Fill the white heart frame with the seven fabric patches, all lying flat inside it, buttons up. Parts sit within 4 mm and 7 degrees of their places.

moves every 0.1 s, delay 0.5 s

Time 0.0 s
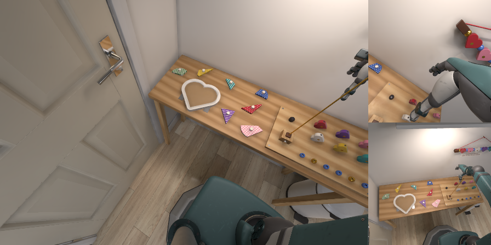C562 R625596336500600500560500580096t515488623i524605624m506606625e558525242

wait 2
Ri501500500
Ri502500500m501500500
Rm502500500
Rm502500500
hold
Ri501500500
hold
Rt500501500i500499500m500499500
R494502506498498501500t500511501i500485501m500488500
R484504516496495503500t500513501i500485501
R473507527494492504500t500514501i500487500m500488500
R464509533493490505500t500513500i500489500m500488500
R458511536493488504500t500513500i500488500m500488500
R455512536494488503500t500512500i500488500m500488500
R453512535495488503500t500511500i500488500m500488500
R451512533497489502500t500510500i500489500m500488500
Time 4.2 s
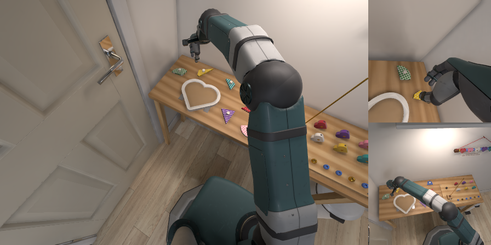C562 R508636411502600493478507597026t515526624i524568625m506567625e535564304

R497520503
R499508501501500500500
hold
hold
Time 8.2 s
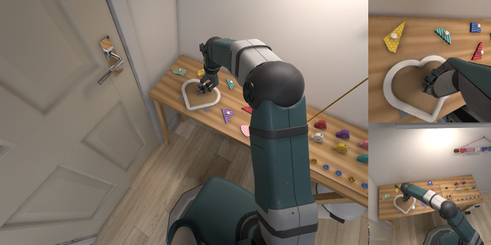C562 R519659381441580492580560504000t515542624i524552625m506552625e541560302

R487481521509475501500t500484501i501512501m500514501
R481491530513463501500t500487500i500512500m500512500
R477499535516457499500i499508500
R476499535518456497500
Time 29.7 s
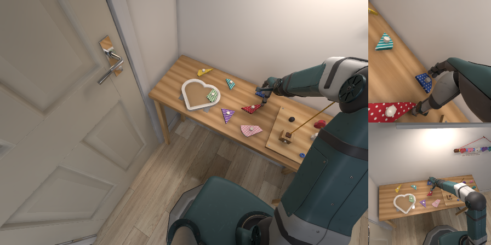C562 R595661373500600502533498595087t515496624i524598626m507598626e570545286

Rt500505500i500496500m500496500
hold
Rt500504500i500496500m500496500
Rt500504500i500496500m500495500
Rt500504500i500496500
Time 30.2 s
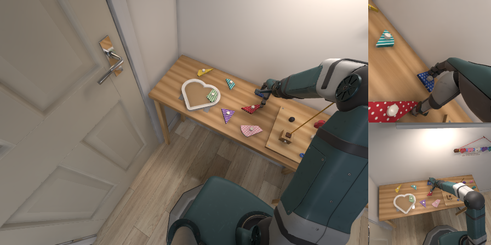C562 R596663373500600502533498595087t515496624i524598626m507598626e570546287

Rt500504500i500496500m500495500
Rt500504500i500496500m500495500
Rt500504500i500496500m500495500
Rt500504500i500496500m500495500
Rt500504500i500496500m500495500
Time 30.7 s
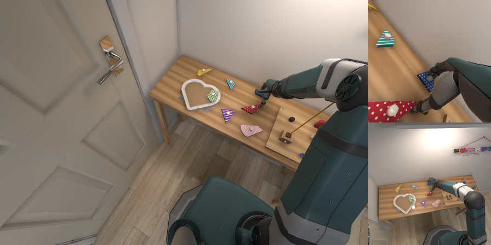C562 R596663373500600502532498595075t515502625i524592626m506592626e570546287

Rt500504500i500496500m500495500
Rt500504500i500496500m500495500
Rt500504500i500496500m500495500
Rt500504500i500495500m500494500
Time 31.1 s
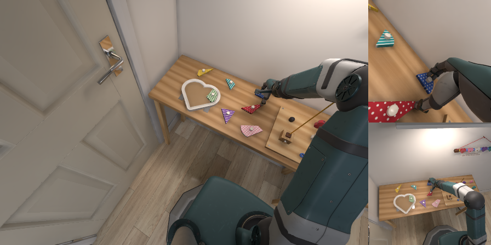C562 R596663373500600502532498595065t515507625i524587626m506586626e570546287

Rt500504500i500495500m500494500
Rt500504500i500495500m500494500
Rt500504500i500494500m500494500
Rt500504500i500494500m500494500
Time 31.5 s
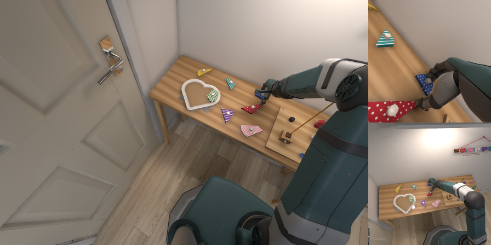C562 R596663373500600502532498595055t515511625i524582626m506580626e570546287

Rt500504500i500494500m500494500
Rt500505500i500494500m500494500
Rt500505500i500494500m500494500
Rt500505500i500494500m500494500
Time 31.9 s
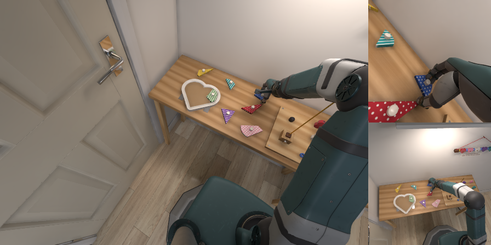C562 R596663373500600502532498595044t515516625i524576626m506573626e570546287

Rt500505500i500494500m500494500
Rt500505500i500494500m500494500
Rt500506500i500494500m500494500
Rt500506500i500493500m500494500
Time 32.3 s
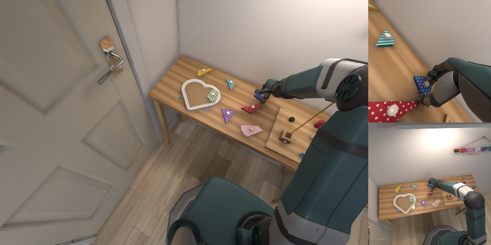C562 R596663373500600502532498595031t515521625i524569626m506565626e570546287

Rt500506500i500493500m500494500
Rt500506499i500493499m500495499
Rt500502499i500496499m500498499
Rt500505498m500498498
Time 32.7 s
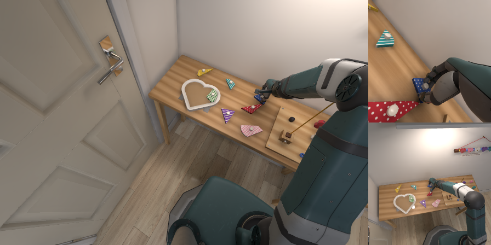C562 R596663373500600502532498595018t515527625i524561626m506558626e570546287

Ri499498499
Rm500499499
hold
hold
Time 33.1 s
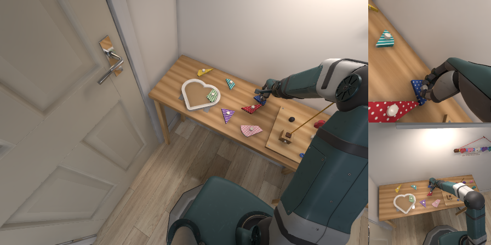C562 R596663373500600502533498595007t515531625i525555626m506552626e570546287

hold
hold
R499486500500499499500
R498472501498496498500
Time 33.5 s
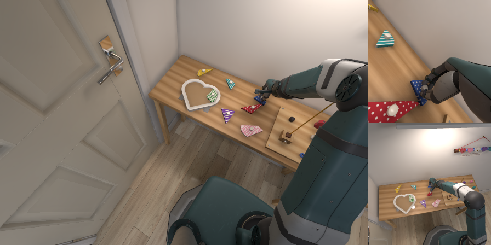C562 R596663373500600502533498595007t515532624i524555626m506552625e570546287

R491467504494488494500
R485473507489479491500
R480485509486473489500
R479494508485470488500
R478500508486469489500
R478501508487469489500t502504500i499496499m500499500
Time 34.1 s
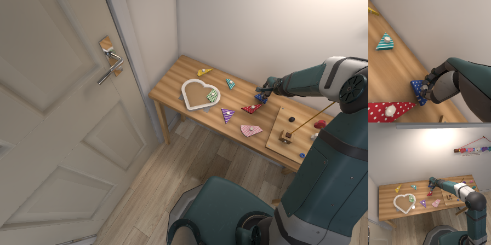C562 R595656373503600500529499596007t515532624i524555626m506552625e568542283

R478501507487468490500
R478501506487468491500
R478502506488467492500
R479503506488468492500
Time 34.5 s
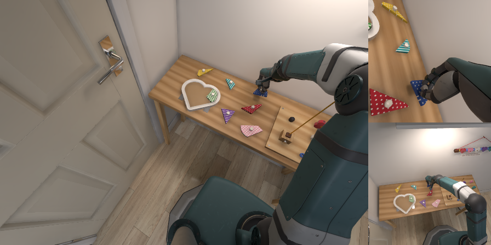C562 R588650376522597485491517598007t515532624i524555626m506552625e565544286

R481511505489470494500
R483520504491474495500
R489525502494483497500
R495522501497492499500
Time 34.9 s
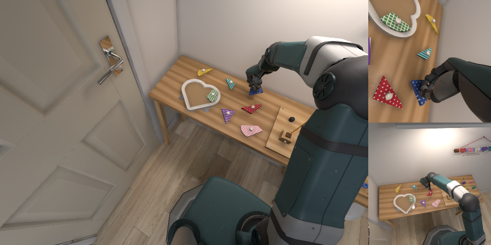C562 R580650378542589483454538580007t516532625i524555626m507552625e561548292

R499514500
hold
hold
hold
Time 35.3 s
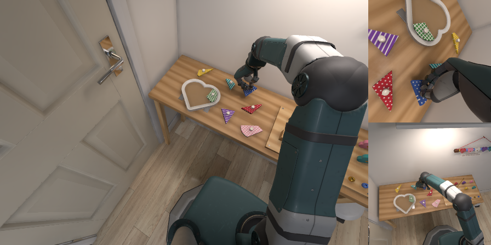C562 R573656381555583490431552550007t516532625i524555626m507552625e558554298

Rt500504499i499498499
R500501500t500501500i500499500
Rt500499500i500501500m500501500
Rt500497500i500503500m500504500
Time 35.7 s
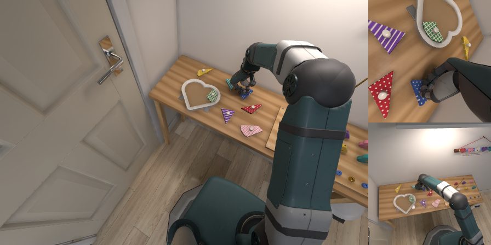C562 R573660381556582491429553546007t516531625i524555626m507552625e558556300

Rt500496499i500507500m500506500
R500498500501501500500t500491499i500513500m500515500
R501489500503508501500t500496499
R503480500507518503500t499500500
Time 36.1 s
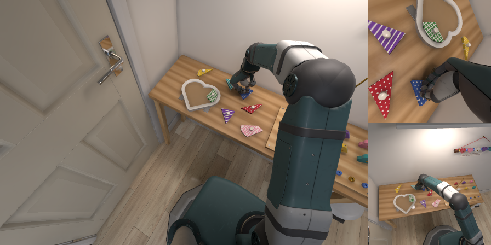C562 R573661381556582491429553547008t515530625i524555626m506552625e558556300

R505484500511530507500t500503500i500502499
R506492500514538510500
R506498499516541513500
R507498498517542515500
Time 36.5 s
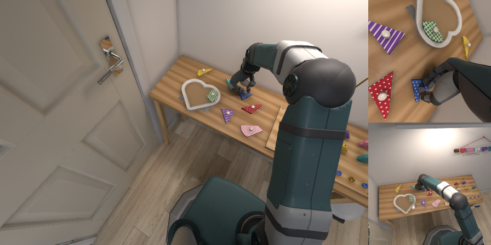C562 R573659381555583490431552550027t515523624i524566626m507565625e558555298

R508498497517541517500
R508500497517539518500
R507504496516532516500
R505507496512524513500
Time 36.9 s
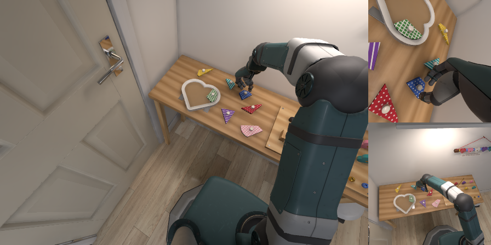C562 R574655380537591484460532586027t515526624i524568625m507568625e560549293

R503506498507514508500
hold
hold
hold
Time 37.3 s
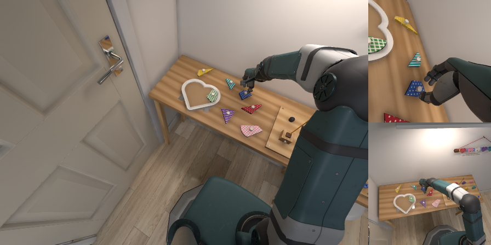C562 R576656380507600494507505600027t515526624i524568625m507568625e562544288

R499506501t500505500i500496500m500495500
R499512503
R499514503t500505500m500495500
R500512501t500504500i500496500m500495500
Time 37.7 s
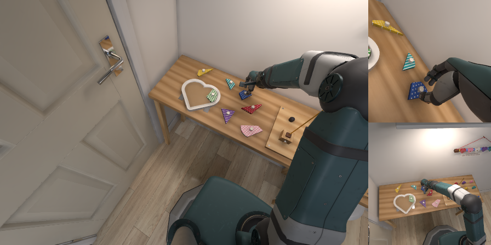C562 R576657379500600500519500598027t515526624i524568625m507568625e562544287

Rt500504500m500495500
Rt500504500i500496500m500495500
R500500500t500504500i500496500m500495500
Rt499500500i500496500m500499500
Rt500499500i500496501
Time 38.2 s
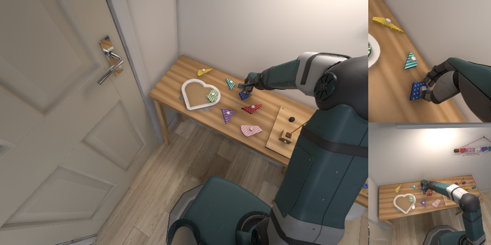C562 R576662380500600500519500598017t515531624i524564625m507562625e563547290

R500498500i500496500
R499485500500499500500i500495500
R495470500t500502500m500499500
R480465501500496500500t500506498i499498499m500497499
